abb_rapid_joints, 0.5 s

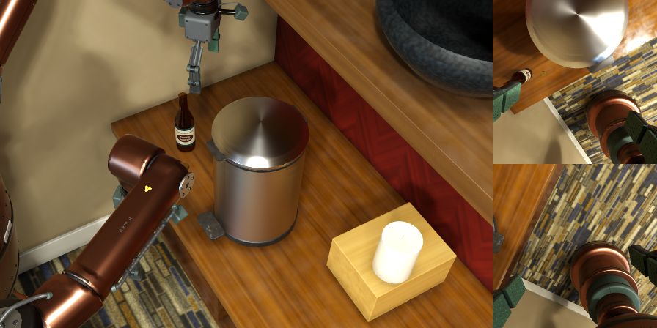R joints 105 28 -72 80 -78 94 -106, 504 91 465, 0 0 -100, 0 -100 0, 138. L joints -16 128 27 96 126 -88 17, 495 527 555, 0 0 -100, 0 -100 0, 138. Torso joints 341. Camera 837 -568 1582, -13 63 -76, 97 24 3
T_ROB_R: MoveAbsJ [105.1,28.4,-72.2,80.2,-78.3,94.4,-105.6], vmax, fine, tool0;
T_ROB_R: g_MoveTo 138.0;
T_ROB_L: MoveAbsJ [-15.8,127.8,27.3,96.1,126.0,-87.7,16.9], vmax, fine, tool0;
T_ROB_L: g_MoveTo 138.0;
Set_torso [340.6];

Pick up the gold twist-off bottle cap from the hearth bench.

T_ROB_R: MoveAbsJ [106.1,28.9,-69.7,83.2,-79.7,96.1,-102.6], vmax, fine, tool0;
T_ROB_L: MoveAbsJ [-6.6,123.4,24.2,99.7,123.3,-90.9,19.5], vmax, fine, tool0;
Set_torso [286.0];
